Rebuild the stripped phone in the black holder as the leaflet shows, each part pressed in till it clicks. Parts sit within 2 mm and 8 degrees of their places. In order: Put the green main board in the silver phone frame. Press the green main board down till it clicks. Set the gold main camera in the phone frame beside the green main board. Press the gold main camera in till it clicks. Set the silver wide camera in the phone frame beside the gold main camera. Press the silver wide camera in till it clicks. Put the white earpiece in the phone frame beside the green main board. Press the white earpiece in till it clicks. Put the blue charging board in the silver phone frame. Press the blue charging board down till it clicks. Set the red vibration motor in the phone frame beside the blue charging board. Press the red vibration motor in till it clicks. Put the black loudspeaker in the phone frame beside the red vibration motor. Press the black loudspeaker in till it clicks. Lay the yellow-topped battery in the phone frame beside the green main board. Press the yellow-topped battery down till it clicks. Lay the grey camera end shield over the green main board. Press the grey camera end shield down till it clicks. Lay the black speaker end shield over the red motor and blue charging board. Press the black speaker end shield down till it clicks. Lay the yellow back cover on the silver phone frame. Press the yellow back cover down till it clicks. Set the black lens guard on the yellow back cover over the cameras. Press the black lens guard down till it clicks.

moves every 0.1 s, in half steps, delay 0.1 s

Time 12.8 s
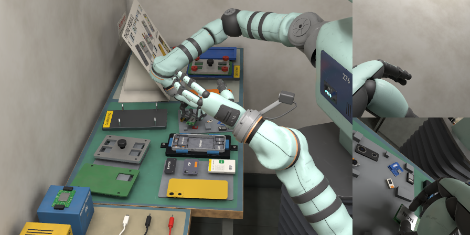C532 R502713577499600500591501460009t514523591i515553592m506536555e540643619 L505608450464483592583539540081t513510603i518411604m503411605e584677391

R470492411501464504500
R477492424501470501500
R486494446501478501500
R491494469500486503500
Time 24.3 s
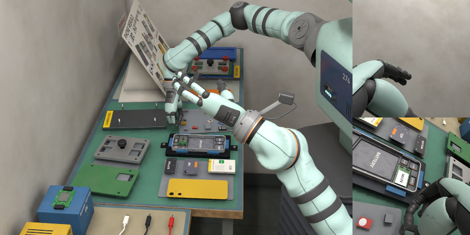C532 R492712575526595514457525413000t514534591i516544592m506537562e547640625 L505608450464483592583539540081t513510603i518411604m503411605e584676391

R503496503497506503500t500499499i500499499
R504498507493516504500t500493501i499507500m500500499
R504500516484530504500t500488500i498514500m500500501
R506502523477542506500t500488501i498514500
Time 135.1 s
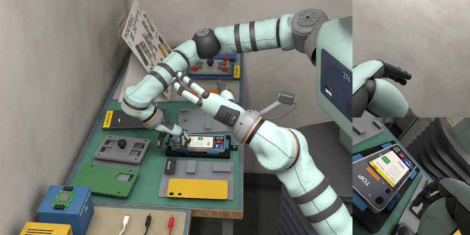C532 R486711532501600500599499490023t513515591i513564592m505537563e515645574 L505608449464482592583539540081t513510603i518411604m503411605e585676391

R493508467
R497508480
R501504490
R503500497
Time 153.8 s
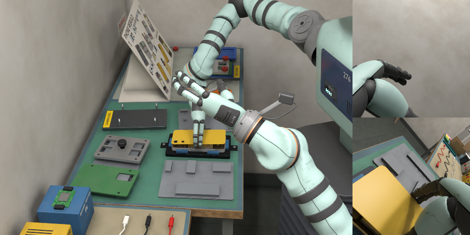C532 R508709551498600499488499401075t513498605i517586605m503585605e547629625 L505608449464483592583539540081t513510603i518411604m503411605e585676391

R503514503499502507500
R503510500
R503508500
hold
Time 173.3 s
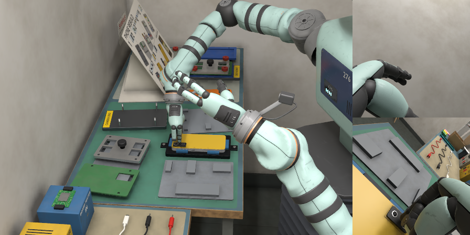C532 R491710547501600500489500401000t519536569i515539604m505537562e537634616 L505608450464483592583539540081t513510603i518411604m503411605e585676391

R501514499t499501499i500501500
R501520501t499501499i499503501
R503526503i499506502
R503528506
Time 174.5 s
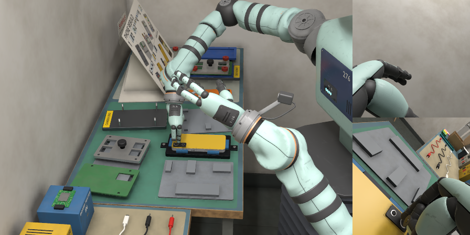C532 R491709547500600500489500401000t518537568i514542605m505537562e537633617 L504608450464483592583539540081t513510603i518411604m503411605e585676391

Ri500499500
hold
hold
R503496500
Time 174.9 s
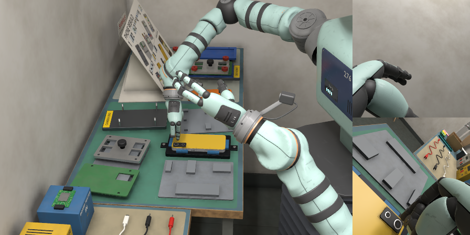C532 R490706547500600500489500401000t518537568i514541605m505537562e537631617 L505608449464483592583539540081t513510603i518411604m503411605e585676391

R503494500
R501482499
R503466500500500503500
R514454506499500507500
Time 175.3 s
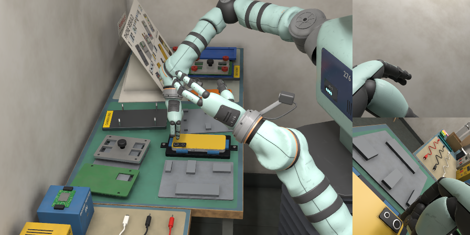C532 R490705547500600500489500401000t518537568i514541605m505537562e537631617 L505608450464483592583539540081t513510603i518411604m503411605e585676391

R528446514500500514500
R548440525500500525500
R565438534499500535500
R574438540497500540500
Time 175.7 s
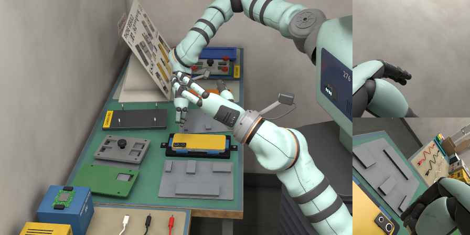C532 R495694550488599500489499401000t518537568i514541605m505537562e546622623 L505608449464483592583539540081t513510603i518411604m503411605e585676391

R571442537497500540500
R555456524499498530500
R535472513500498517500
R516488507500500508500
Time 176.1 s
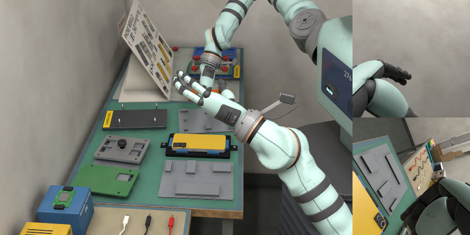C532 R509682557461592499490495401000t518537568i514541605m505537562e567608630 L505607450464483592583539540081t513510603i518411604m503411605e585676391

R504496501
hold
hold
hold
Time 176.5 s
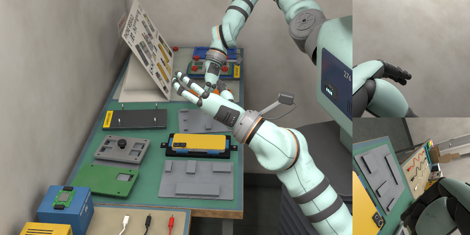C532 R510680558457590499490494401000t518537568i514541605m505537562e571606630 L504608449464483592583539540081t513510603i518411604m503411605e585676391

Rt500500507i499507502m500500504
Rt498493525i499523504m499503519
Rt496472535i500538501m499522536
Rt496457527i502538498m499544537
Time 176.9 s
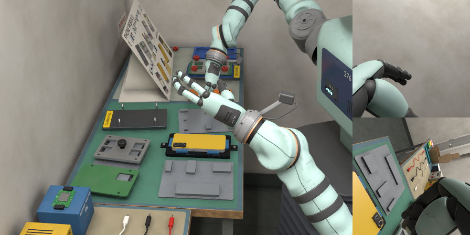C532 R511680558457590499490494401000t517537577i513549607m504536569e571606630 L505608450464483592583539540081t513510603i518411604m503411605e585676391

Rt497461512i502528496m501547523
Rt499476501i502515497m499532507
Rt499489498i503506498m499515499
Rt500496499m499506499
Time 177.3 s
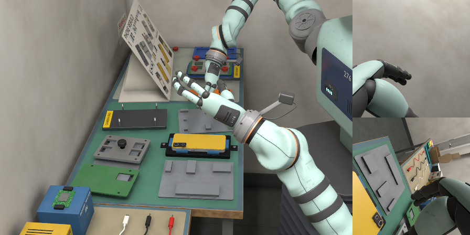C532 R510680558457591499490494401081t513492604i516588605m504586606e570606630 L505608450464483592583539540081t513510603i518411604m503411605e585676391

hold
hold
hold
hold
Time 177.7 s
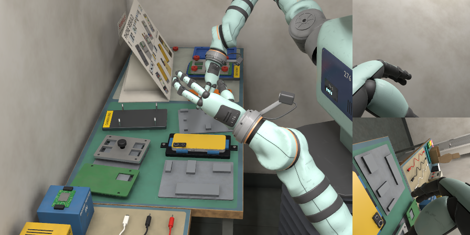C532 R510680558457591499490494401081t513490603i518589604m503590605e570606630 L505608450464483592583539540081t513510603i518411604m503411605e585676391

hold
hold
hold
hold
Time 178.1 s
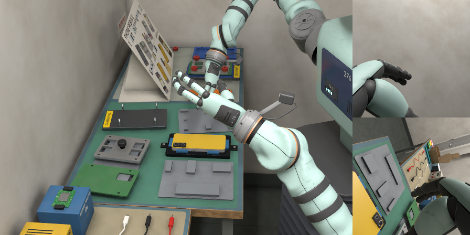C532 R510680558457591499490494401081t513490603i518589604m503590605e570606630 L505608450464483592583539540081t513510603i518411604m503411605e585676391

hold
hold
hold
hold
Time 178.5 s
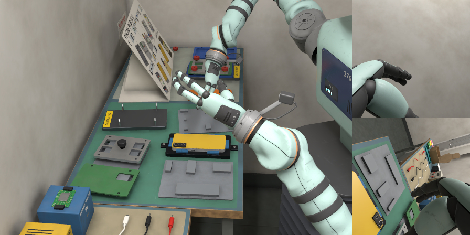C532 R510680558457591499490494401081t513490603i518589604m503590605e570606630 L505608450464483592583539540081t513510603i518411604m503411605e585676391

done
